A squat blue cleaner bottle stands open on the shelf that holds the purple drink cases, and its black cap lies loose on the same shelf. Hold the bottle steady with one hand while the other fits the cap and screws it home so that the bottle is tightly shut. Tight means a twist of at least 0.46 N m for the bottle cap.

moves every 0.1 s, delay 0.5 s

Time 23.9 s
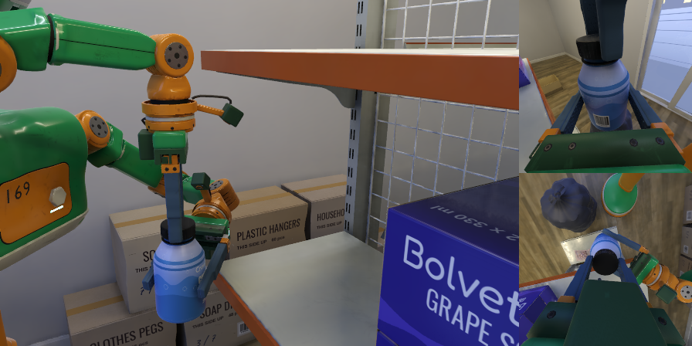C517 R470563385499600499497501600047e427501357 L469582379479524405402499522071e447573473

R501500499501536498500
R501500499501528498500e501501499
R500500500500521498500
R499501500501512499500
hold
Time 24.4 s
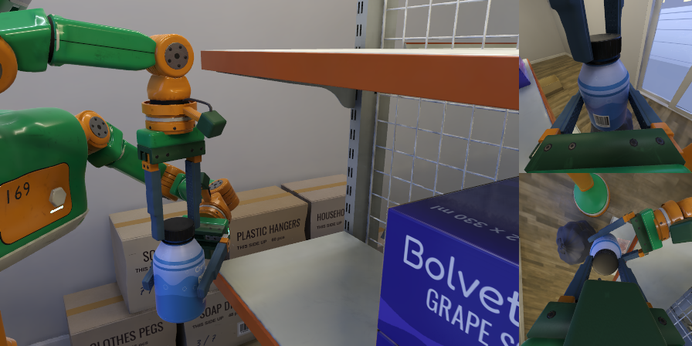C517 R470563385499600499579502561047e428501357 L469582379478525405403500522071e447573473

L500499498
hold
R500501500501503499523
hold
R498500500
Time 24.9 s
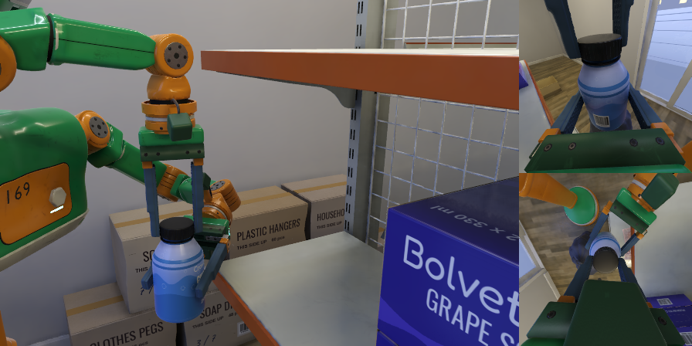C517 R470563385499600499597501523047e427501357 L468582380476524406403500524071e447573473

hold
R498498499
R499493499
R498486499 L500499500500499500500
R494478499 L506497504500497500500
